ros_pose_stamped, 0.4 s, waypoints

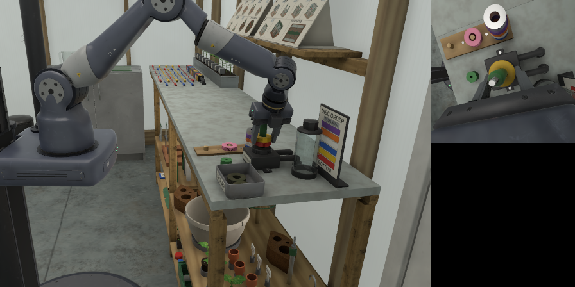R 624 16 85, -7 37 -93, 98 19 0, 51. Base. Camera 414 -975 434, 6 94 -35, 100 -6 4
pose: {position: {x: 0.6242, y: 0.0162, z: 0.0848}, orientation: {x: -0.626, y: -0.756, z: -0.122, w: 0.148}}
gripper: {position: 0.0513}
base: {forward: 0.0000, left: 0.0000, turn_left: 0.000}

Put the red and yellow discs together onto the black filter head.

pose: {position: {x: 0.6246, y: 0.0158, z: 0.0754}, orientation: {x: -0.626, y: -0.757, z: -0.119, w: 0.144}}
gripper: {position: 0.0623}
base: {forward: 0.0000, left: 0.0001, turn_left: 0.000}
